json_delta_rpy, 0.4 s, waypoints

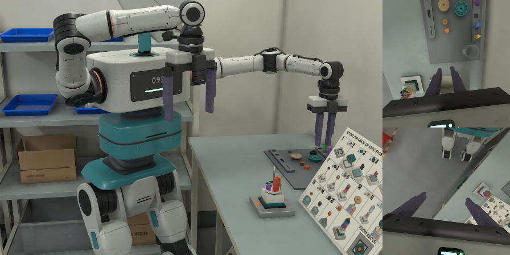R 431 -92 1166, 0 0 -100, 0 100 0, 128. L 452 500 957, -1 -1 -100, 45 89 -1, 28. Base. Camera 1350 -830 1514, -74 60 -31, 62 78 1

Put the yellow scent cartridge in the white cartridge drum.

{"right": {"position": {"x": 0.1, "y": 0.0, "z": -0.2}}, "left": {"position": {"x": -12.1, "y": 93.4, "z": -16.5}, "rotation": {"roll": 0.5, "pitch": -0.3, "yaw": 47.2}}}
